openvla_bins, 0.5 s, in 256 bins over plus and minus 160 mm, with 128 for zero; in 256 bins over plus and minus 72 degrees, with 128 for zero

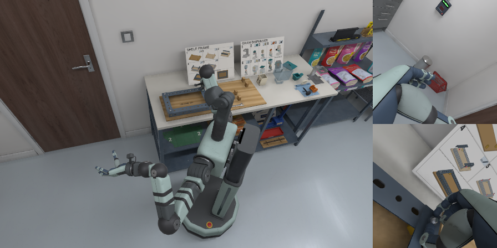R 124 -283 1798, -4 63 78, -9 -78 62, 7, tips 14 25 89, 15 52 90, 5 36 62, -8 33 55. L -361 164 1012, -71 -53 46, 67 -72 19, 81, tips 13 10 103, 18 -89 104, 3 -89 105, -11 -90 102. Base. Camera 2081, 4 -64 -77

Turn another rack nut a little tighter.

128 129 130 128 128 128 19 128 124 128 128 126 128 128 128 128 128 128 128 128 128 128 128 128 128 255 128 128 128 128 128 128 128 128 128 128 128 128 128 128 128
